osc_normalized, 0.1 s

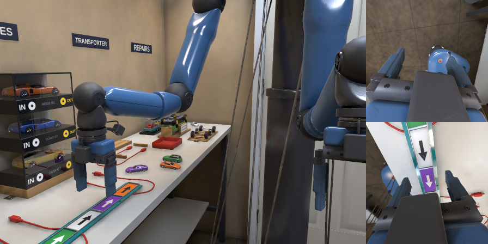R 556 -79 67, 0 0 -100, 55 -84 0, 78. L 311 412 144, 14 11 -98, 29 -96 -7, 94. Base. Camera 754 585 356, -56 -81 -19, -82 57 -1

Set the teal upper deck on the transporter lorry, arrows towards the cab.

[0.006, 0.006, -0.056, 0.000, 0.000, 0.000, -0.65, 0.000, 0.000, 0.000, 0.000, 0.000, 0.000, -1.00, 0.000, 0.000, 0.000]
